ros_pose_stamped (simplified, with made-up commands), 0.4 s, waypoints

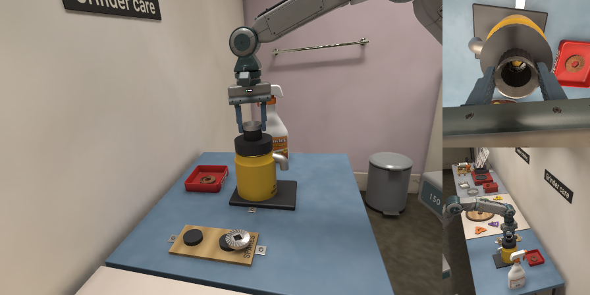R 597 -201 1104, 0 2 -100, 100 -7 0, 53. Base. Camera 633 489 1320, 8 -93 -36, -99 -4 -12
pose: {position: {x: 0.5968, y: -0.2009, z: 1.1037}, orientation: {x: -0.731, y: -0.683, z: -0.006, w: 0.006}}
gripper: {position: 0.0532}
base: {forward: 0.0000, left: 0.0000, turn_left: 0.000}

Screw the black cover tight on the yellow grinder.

pose: {position: {x: 0.5978, y: -0.2020, z: 1.1005}, orientation: {x: -0.956, y: -0.292, z: 0.005, w: 0.011}}
gripper: {position: 0.0434}
